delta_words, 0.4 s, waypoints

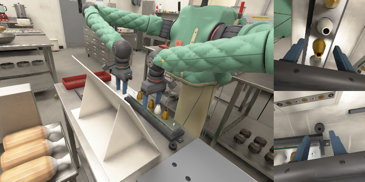R -56 356 666, 0 100 0, -66 0 75, 44. L 94 368 563, 0 100 0, -82 0 -57, 68. Camera 1273, 3 47 88, 100 -7 0

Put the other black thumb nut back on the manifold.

R right 0 L right 9 up 41 near 23 ccw 22
